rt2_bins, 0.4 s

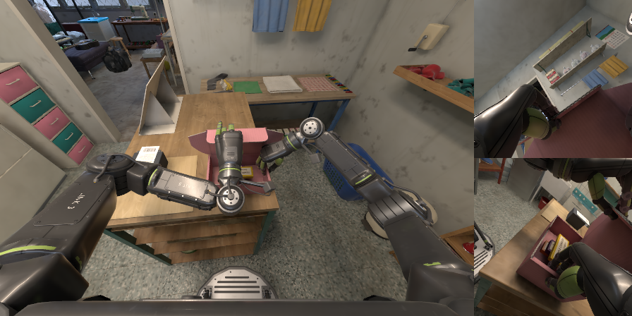R 474 -116 71, -1 10 -100, -8 99 10, 3, tips 15 37 124, 24 55 125, 1 55 125, -10 43 56, -22 41 51. L 501 9 227, 92 6 -38, -38 2 -92, 0, tips 16 -38 124, 21 -53 126, 5 -53 124, -13 -50 122, -28 -88 110. Base. Head 0 48. Camera 99 -1 563, 67 0 -74, 0 -100 0

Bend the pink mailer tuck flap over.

0 128 128 128 128 128 128 255 128 128 128 128 127 128 128 129 128 128 128 128 128 128 128 123 128 106 120 129 131 157 127 151 129 129 104 127 128 111 129 127 107 128 127 119 124 128 128 128 128 128
